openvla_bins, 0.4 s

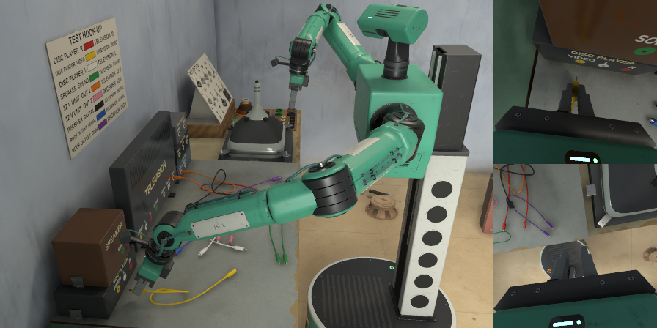R 171 -226 1663, -12 88 45, 11 -44 89, 22. L -269 311 1110, -47 76 44, 12 -44 89, 11. Base. Camera 809, -2 -90 -44

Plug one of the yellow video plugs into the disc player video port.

128 128 128 128 128 128 52 127 130 128 128 128 128 0 128 128 128
